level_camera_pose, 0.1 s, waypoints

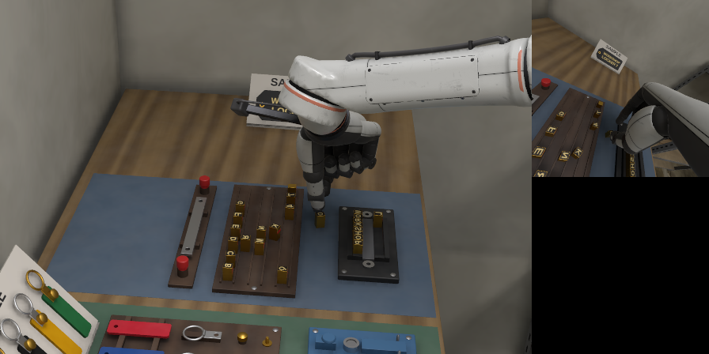R 107 737 1190, 2 100 6, 32 -7 94, 7, tips 21 46 177, 22 86 178, 9 63 105, -14 58 93, -31 56 83. Base. Camera 799, 1 51 86, 100 -3 0
R527684547502600506532493594007t500500500i500500500m500500500r500500500l500500500 B500500500

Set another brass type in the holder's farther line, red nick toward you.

R527684548499600509499491600007t500501500i500499500m500499501r500499501l500500502
